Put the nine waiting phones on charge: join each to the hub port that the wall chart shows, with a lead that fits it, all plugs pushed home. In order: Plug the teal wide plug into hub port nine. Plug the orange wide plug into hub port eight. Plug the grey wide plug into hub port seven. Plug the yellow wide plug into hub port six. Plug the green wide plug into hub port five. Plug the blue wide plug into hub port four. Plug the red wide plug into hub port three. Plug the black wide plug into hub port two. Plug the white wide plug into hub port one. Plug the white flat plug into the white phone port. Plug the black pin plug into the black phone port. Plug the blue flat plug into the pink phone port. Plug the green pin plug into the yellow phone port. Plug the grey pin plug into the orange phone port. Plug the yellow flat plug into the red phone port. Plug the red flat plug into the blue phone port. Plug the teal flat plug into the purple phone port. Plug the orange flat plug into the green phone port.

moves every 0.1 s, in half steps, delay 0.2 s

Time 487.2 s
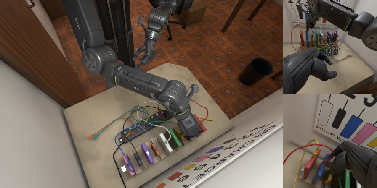C564 R546642283526596513544500410000t512532604i513550606m505538552r492536547l482535542e460609338 L493637356429566476460490591011t513477604i513444605m505463562r491466555l482467550e538636454

R501504504t504530484i507465478
R501500504
Rt504529485i507466480
R499500504
hold
R499500502i507467480
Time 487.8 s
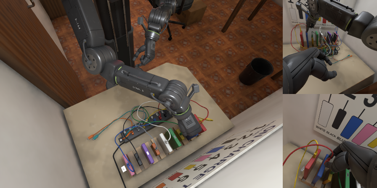C564 R546642283526596513544500410000t512532604i514549606m505538552r492536547l482535542e460609338 L493637356429566476460490591011t513477604i513444605m505463562r491466555l482467550e538636454

Rt505529485
hold
hold
R499498502t504526488i506471484 L516482506500502500500t500501500i500499500
R499494502t504523490i505473486 L533466507499506502500
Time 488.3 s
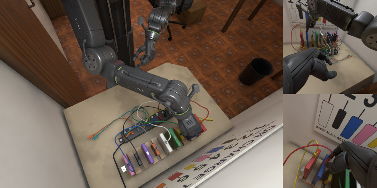C564 R546642283526596513544500410000t511531604i513549606m505538552r492536547l482535542e460609338 L493637356429566476460490591011t513477604i513444605m505463562r491466555l482467550e538636454

R499490502t504521491i505475487 L558456498496518507500
R499482502t504520492i505476489 L573458488493528512500
R497466505498496499500i504478490 L582466473492536517500
R492450508498488499500t504520492i504479490 L580476465491538519500
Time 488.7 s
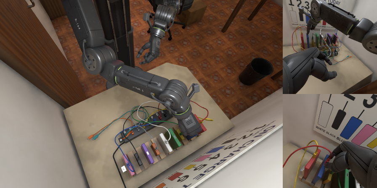C564 R546641283526596513544501410001t511530604i513548605m505538552r492536547l482535542e460609338 L499632356426564479466490593012t513478604i513443605m505463562r491466555l482467550e543635453

R480434518495478495500t504520493i504480491 L572486461491538519500
R469428529492468492500t504519493 L562494462490534517500
R456436542491462490500 L541496474493522510500
R448452552491458490500 L520496488495512505500
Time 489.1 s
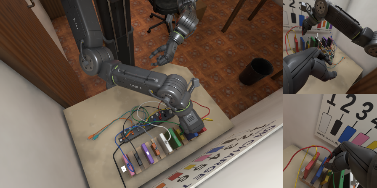C564 R545633285526596513551498414001t511529605i513548605m505538552r492536547l482535542e458608337 L512628351417555494488492599013t513478604i513443605m505463562r491466555l482467550e561629446

R442470560491456490500t504519493i504481492
R439482565489456491500 L499498502
R436492570489456491500
R435500572491456490500e408506511
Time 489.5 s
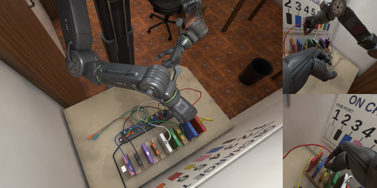C564 R536625293528595513569489429001t512529605i513548606m505538552r492536547l482535542e446610336 L515628348415552500496495600013t513478604i513443605m505463562r491466555l482467550e566626443

R436506574492456492500
R435508572492456492500
R440510569492460492500
R448510560493466491500
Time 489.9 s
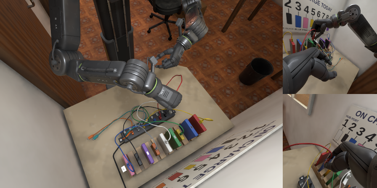C564 R526625305530594514584481449001t512529605i513548606m505538552r492536547l482535542e430612338 L515628348415552499496495600013t513478604i513443605m505463562r491466555l482467550e566626443

R468506540496478495500
R483502521
hold
hold
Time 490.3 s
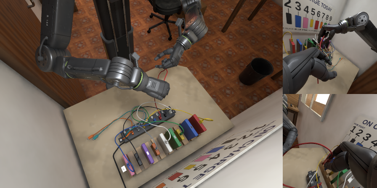C564 R518627314531594515591476465001t512529605i513548606m505538552r492536547l482535542e418612342 L515628348415552499496495600013t513478604i513443605m505463562r491466555l482467550e566626443

hold
hold
hold
hold
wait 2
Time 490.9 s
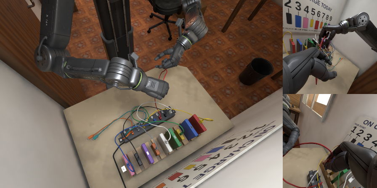C564 R518627314531594516591476466001t512529605i513548606m505538552r492536547l482535542e417611342 L515628348415552499496495600013t513478604i513443605m505463562r491466555l482467550e566626443

Re510514507
Re527534524 L499498504
R501500504500498500500e545554541
Rt505519493i504482492e558560552
Re566558556
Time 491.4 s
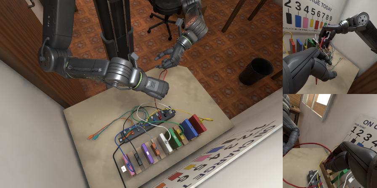C564 R518627314531594516591476466001t512529605i513548606m505538552r492536547l482535542e418613343 L515628348415552499496494600013t513478604i513443605m505463562r491466555l482467550e566626443

Re554544545
hold
hold
hold
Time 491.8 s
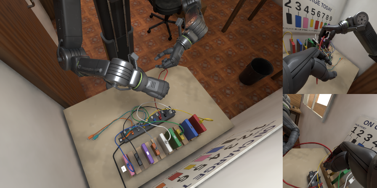C564 R518627314531594517591476467001t514529605i513548605m505538552r492536547l482535542e428623352 L515628348415552499496495600013t513478604i513443605m505463562r491466555l482467550e566626443

Rt501519492
R499498502
hold
R493502510
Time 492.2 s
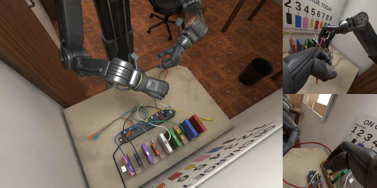C564 R518627314531594516591476467001t514529605i513548605m505538552r492536547l482535542e429624353 L515628348415552499496494600013t513478604i513443605m505463562r491466555l482467550e566626443

R480508526498498499500e464496506
R465516545498494499500e427488508
R449526564498490499500e400480515
R439534579499488496500e397484533
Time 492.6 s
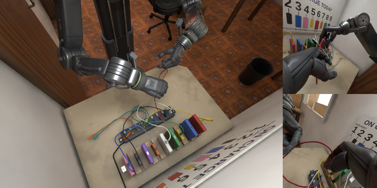C564 R516628316531594516591476467001t514529605i513548605m505538552r492536547l482535542e427624354 L515628348415552499496494600013t513478604i513443605m505463562r491466555l482467550e566626443

R431542588499488496500e401490555
R432548590499488496500
R435552589498490499500t500519493
R442552581498490499500 L496508501501502502500
